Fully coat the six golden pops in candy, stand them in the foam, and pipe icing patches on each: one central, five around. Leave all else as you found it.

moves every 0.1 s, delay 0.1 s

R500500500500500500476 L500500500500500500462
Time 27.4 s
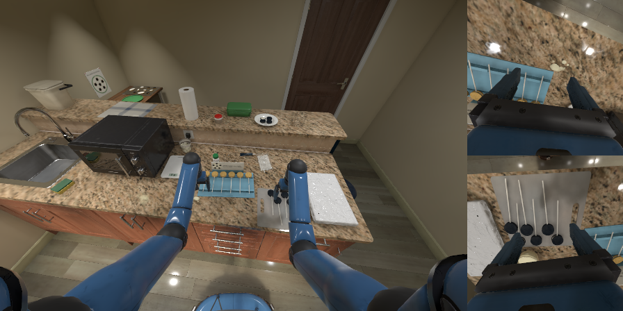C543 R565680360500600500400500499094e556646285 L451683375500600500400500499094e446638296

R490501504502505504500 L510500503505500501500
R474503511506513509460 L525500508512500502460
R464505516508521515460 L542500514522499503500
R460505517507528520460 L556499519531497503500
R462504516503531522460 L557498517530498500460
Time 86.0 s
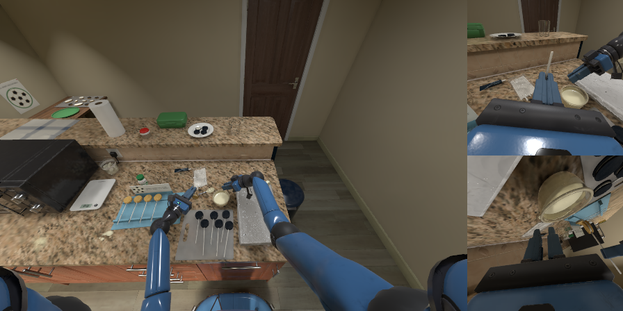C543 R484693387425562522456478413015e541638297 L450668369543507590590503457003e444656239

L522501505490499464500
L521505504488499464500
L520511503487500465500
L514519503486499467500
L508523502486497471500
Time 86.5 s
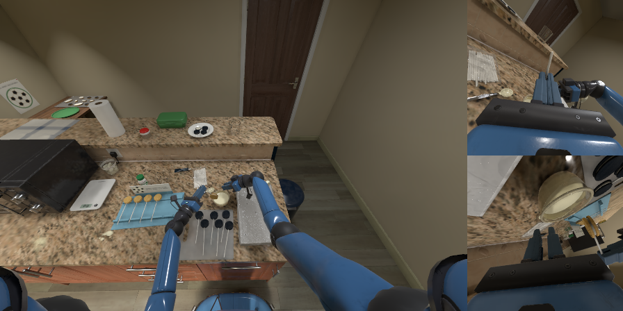C543 R484693387425562522456478413015e541638297 L461671371543497590569436466003e443656240

L504515501491498483500
L501505500497499495500
hold
L500500499500500500500
hold
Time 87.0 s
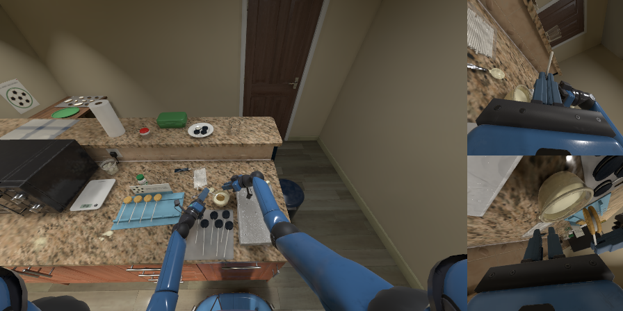C543 R484693387425562522456478413015e541638297 L463677372539499592554420476003e443656241

hold
hold
hold
hold
hold
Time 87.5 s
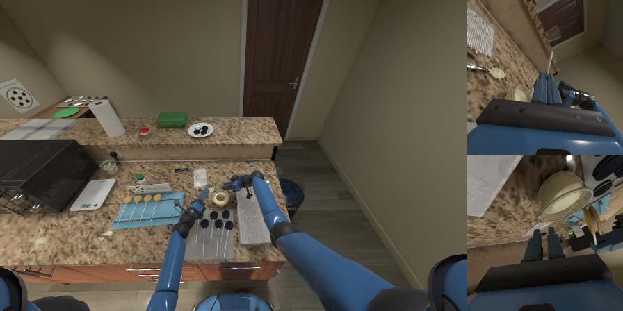C543 R484693387425562522456478413015e541638297 L462677372540499592554420476003e443656241

R498507499
R496515497
R496518496
R498516497500500499500
R499510498
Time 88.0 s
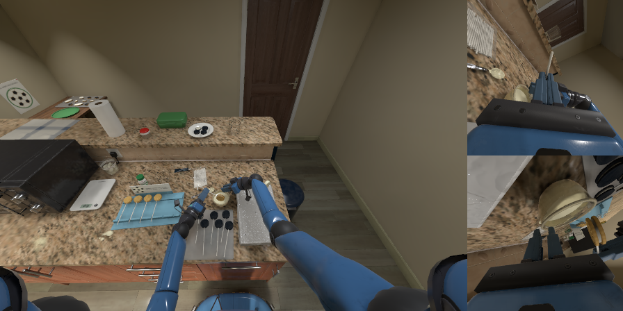C543 R483699386425562522456478413015e540637298 L462677372540499592554420476003e443656241

hold
hold
R500499499500500500485
hold
R500500500
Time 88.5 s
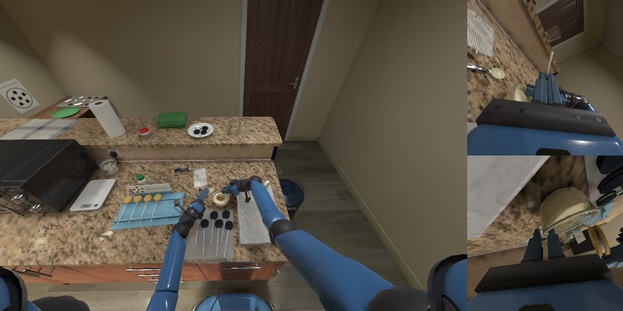C543 R482701385425563522456478413015e540637299 L462677372540499592554420475003e443656241

hold
hold
hold
hold
hold
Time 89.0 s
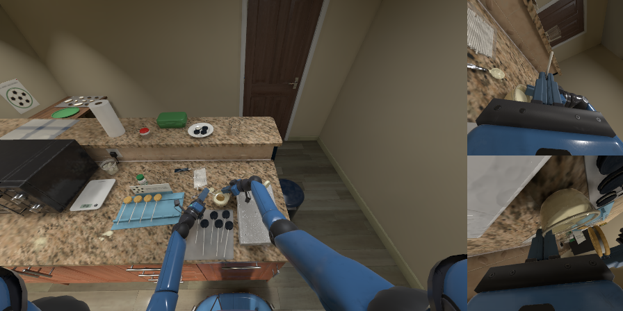C543 R482701385426563522456479413005e540636299 L462677372540499592554420476003e443656241

hold
hold
R500498499502500500500
R499496498504500500500
R499494496506500500500
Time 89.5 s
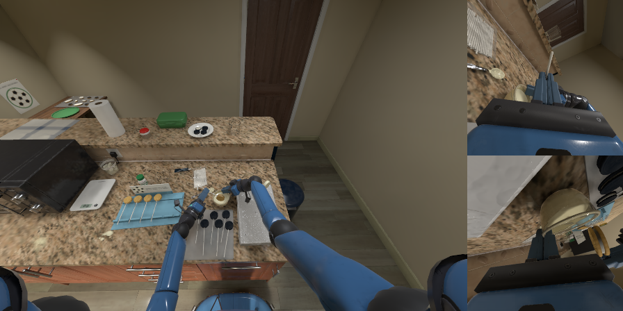C543 R482701385426563523456481412005e540638296 L462677371540499592554420476003e443656240

R499492495509500500500
R500492493510500499500
R500491493511499499500
R500491494511500500500
R499492494510500500500
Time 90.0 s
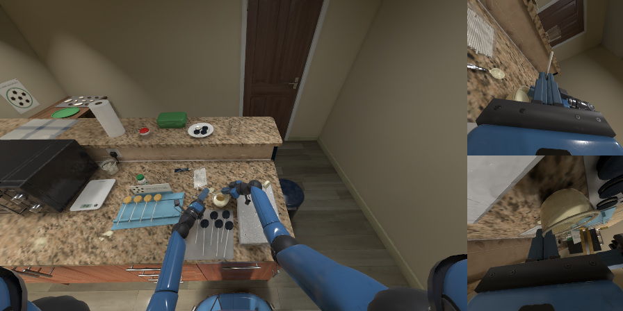C543 R482698383427560533456496410005e541644287 L462677372540499592554420475003e443656241

R499494494508500500500
R500496496505500500500
R500498498503500500500
R500498499
hold
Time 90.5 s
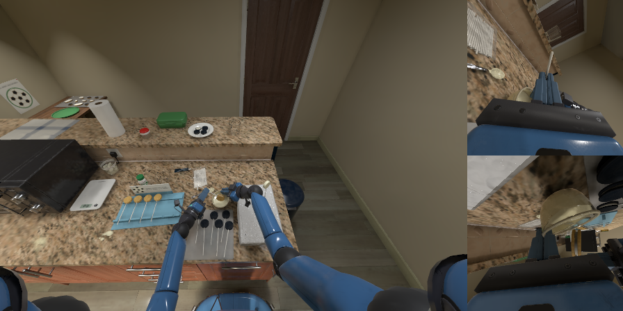C543 R482695380428556541456509411005e542648280 L462677372540499592554420475003e443656241

hold
hold
hold
hold
hold
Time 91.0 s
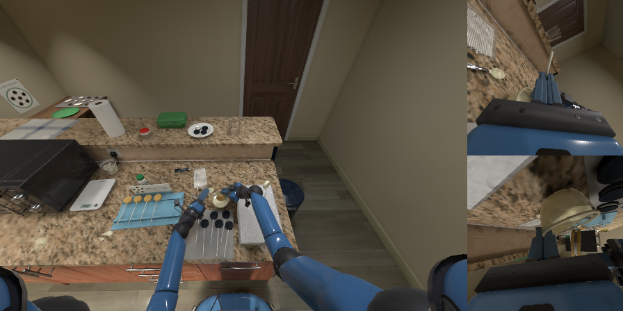C543 R482695380428555541456509411005e542648279 L462677372540499592554420476003e443656240

hold
hold
hold
hold
hold
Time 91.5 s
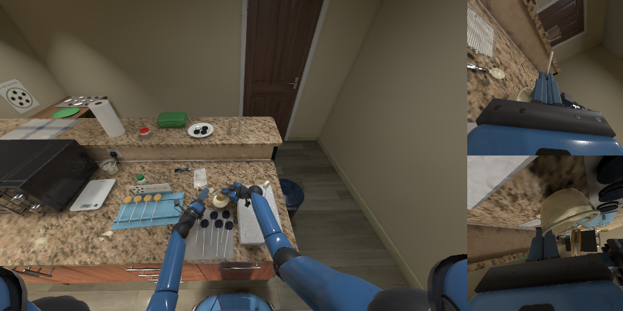C543 R482695380428555541456509411005e542648279 L462677372540499592554420476003e443656240

hold
L499510501499500501500
L498521501498499502500
L498524501
L499523501
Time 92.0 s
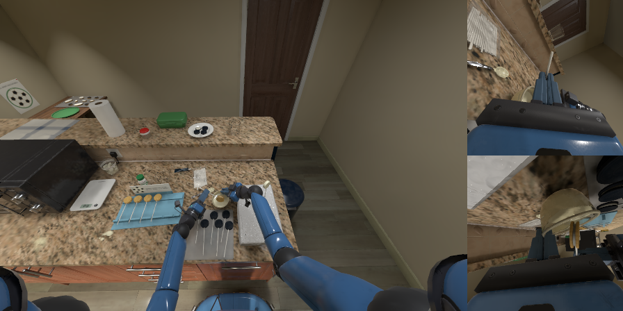C543 R482695380428555541456509411005e542648280 L462681372539501592556420477003e443656242

L500522500
L500519499
R500499499 L500511499
hold
hold
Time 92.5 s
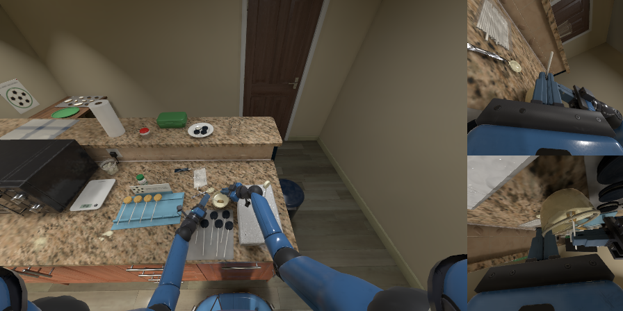C543 R482695380428556541456509411005e542648279 L462692372539501592556420477003e443656246

hold
hold
L501497500500500501500
L502484500504501502500
L503469499510502505500
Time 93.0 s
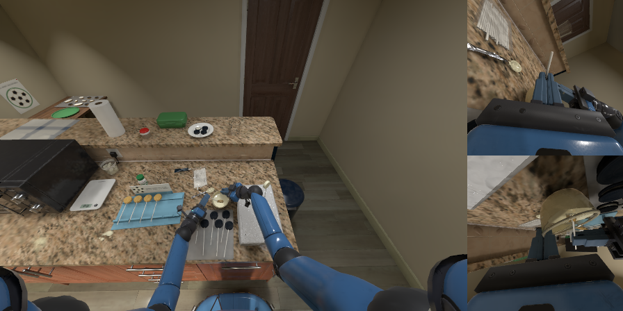C543 R482695380428555541456509411005e542648279 L462691372539501592557421477003e443656245

L508462497515504515500
L513463495517506524500
L517472493517506529500
L519482492517506530500
L520489491516506530500
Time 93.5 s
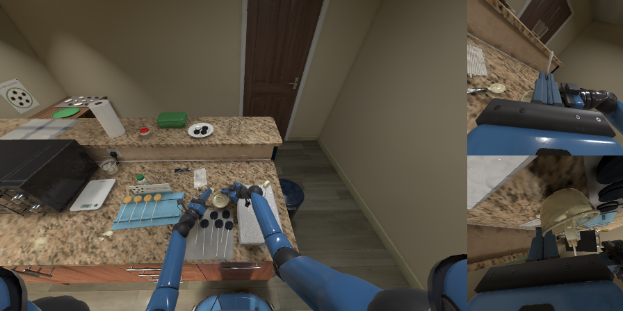C543 R482695380428555541456509411005e542648280 L468674370549492587577458452003e443656242

L521492490516507531500
L521496489516507531500
L521500489516507531500
L521503488516508531500
L519506487515508530500
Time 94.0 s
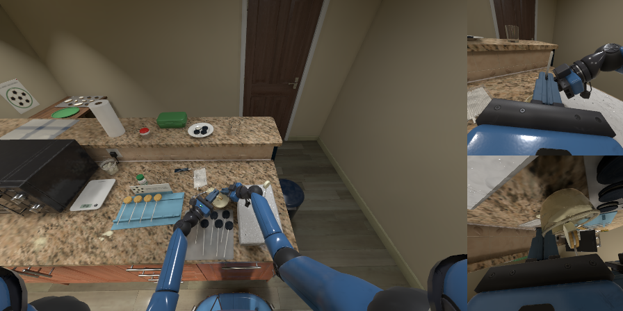C543 R482695380428555541456509411005e542648279 L480672364563500578576523439003e443656240

L517510487515508530500
L516513488515509531500
L513515488515510531500
L510518489515510530500
L507526489513510530500
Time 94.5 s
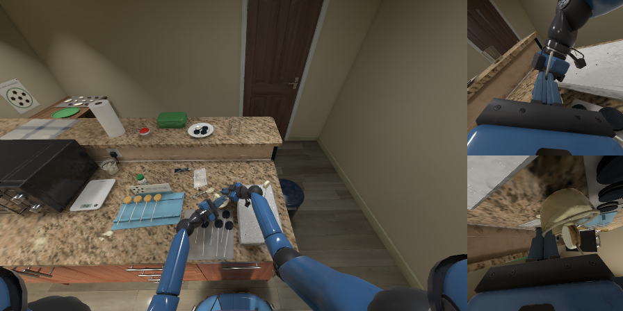C543 R482695380428555541456509411005e542648279 L488678358570516570541571443003e443656238

L505534489510510528500
L502537492504508520500
L500534495498505511500
L500521498497502505500
L500507499
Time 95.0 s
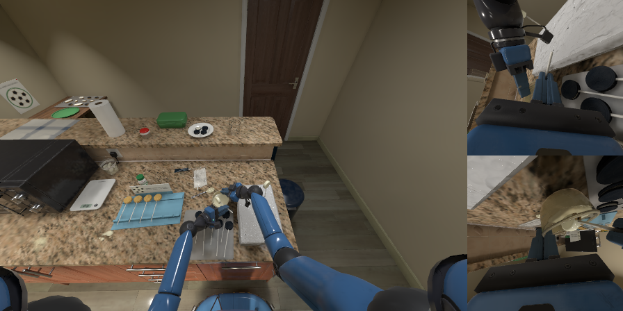C543 R482695380428555541456509411005e542648279 L490696354569537562497587451003e443656240

hold
hold
hold
hold
hold
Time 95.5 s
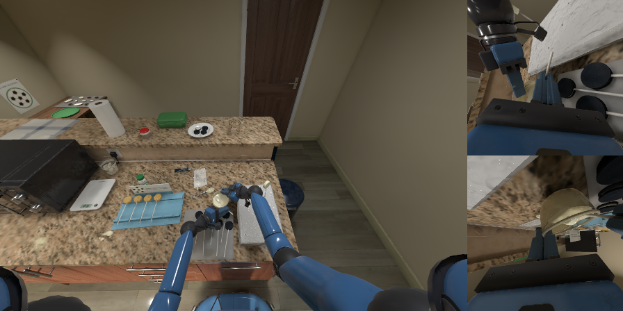C543 R482695380428555541456509411005e542648280 L490697354569538562497587450003e443656240

L500499500
L500492500
L500485499
L500482499
L500482499
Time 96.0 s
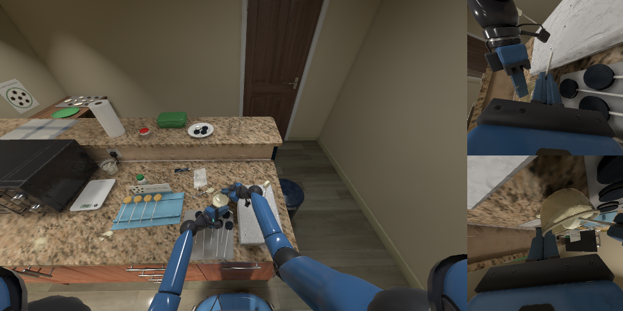C543 R482695380428555541456509411005e542648279 L490693354569538562497586450003e443656239

L500481500
R500499500499500500500 L500482500
R500500501497500501500 L500482500
R500502502495500501500 L500483500
R501503504493500501500 L500490500501500500500
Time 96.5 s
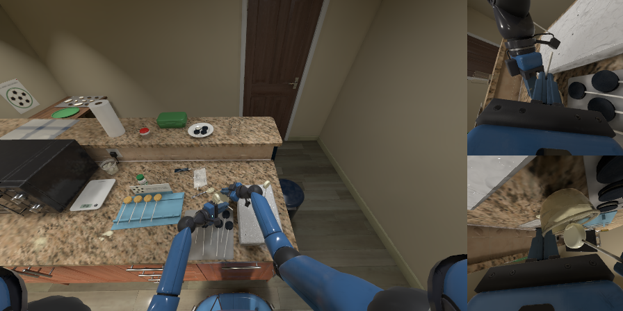C543 R482695381427556540456507410005e542648280 L490684354569538562497586450003e443656238

R501504506490500501500
R501505506489500501500
R501506506489500501500
R501506505489500501500
R501505504490500501500
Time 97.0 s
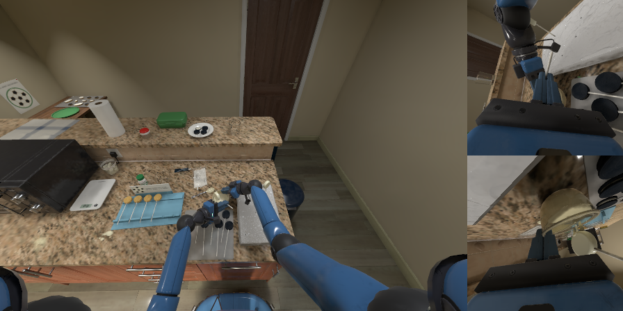C543 R482699384426561528456488411005e541641293 L490682354569538562497587450003e443656238

R501504503492500501500 L500499499
R501502502494500501500
hold
R500500499499500500510
hold
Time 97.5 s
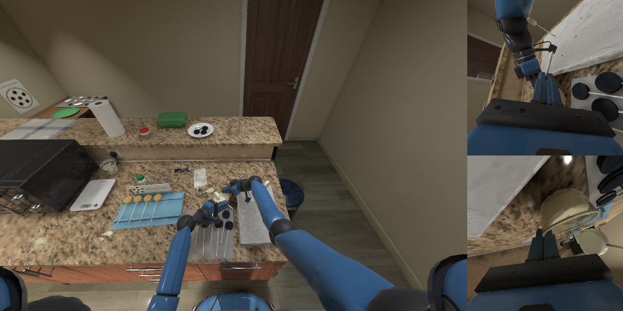C543 R482701385425563522456478413005e540636299 L490681354569538562497587450003e443656237

hold
hold
hold
R500500500
hold
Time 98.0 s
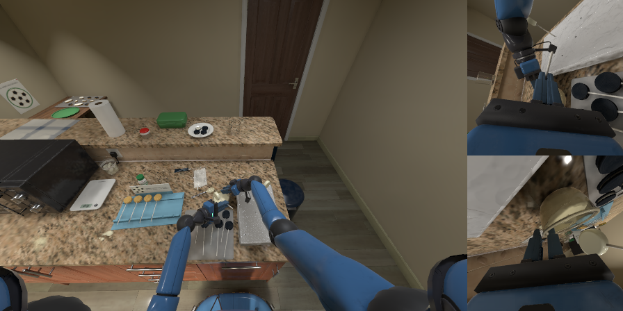C543 R482701385425563522456478413015e540636299 L490681354569538562497587451003e443656238

hold
hold
hold
hold
hold
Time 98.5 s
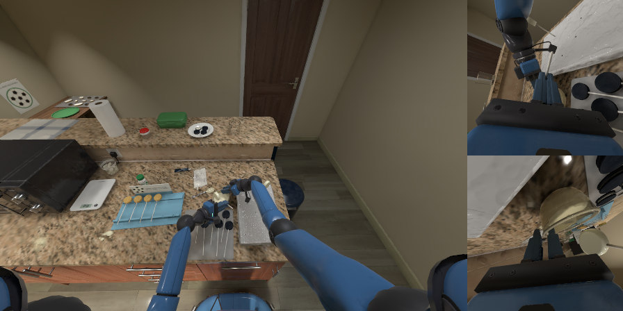C543 R482701385425563522456478413015e540636299 L490681354569538562497587451003e443656238

hold
hold
hold
hold
hold
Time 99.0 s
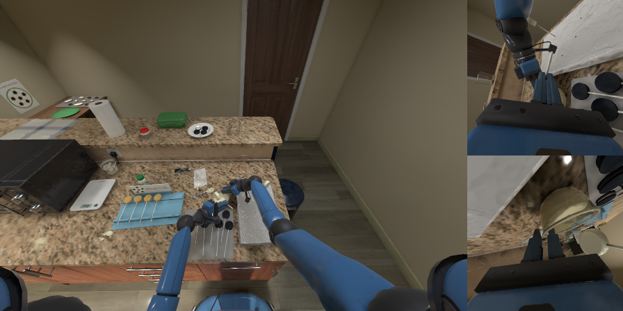C543 R482701385425563521456478413015e540636299 L490681354569538562497587451003e443656238

hold
hold
hold
hold
hold
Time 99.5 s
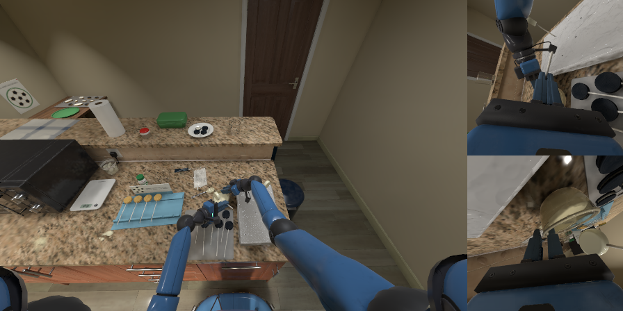C543 R482701385425563521456478413015e540636299 L490681354569538562497587451003e443656238

hold
hold
hold
hold
hold
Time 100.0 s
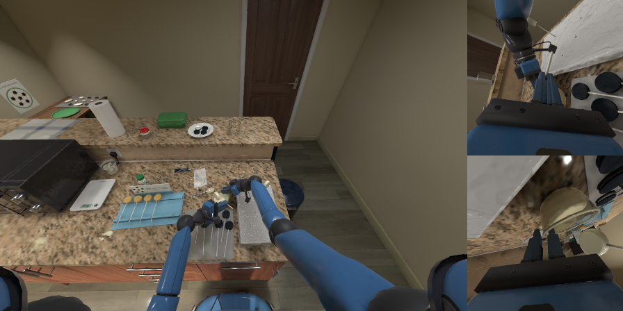C543 R482701385425563522456478413015e540636299 L490681354569538562497587451003e443656238

hold
hold
hold
hold
hold
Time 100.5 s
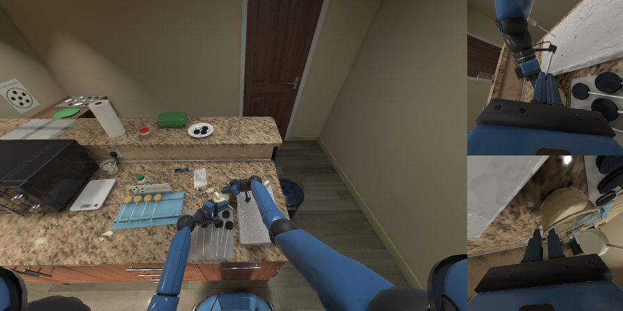C543 R482701385425563521456478413015e540636299 L490681354569538562497587451003e443656238

hold
hold
hold
hold
hold
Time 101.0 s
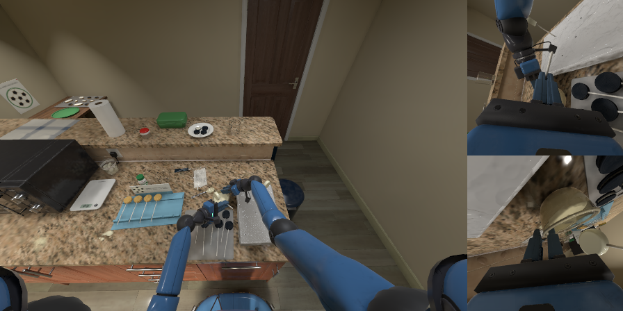C543 R482701385425563521456478413015e540636299 L490681354569538562497587451003e443656238

hold
hold
hold
hold
hold
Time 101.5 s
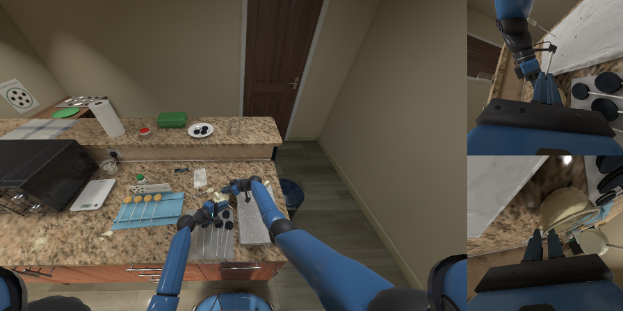C543 R482701385425563521456478413015e540636299 L490681354569538562497587451003e443656238

hold
hold
hold
hold
hold
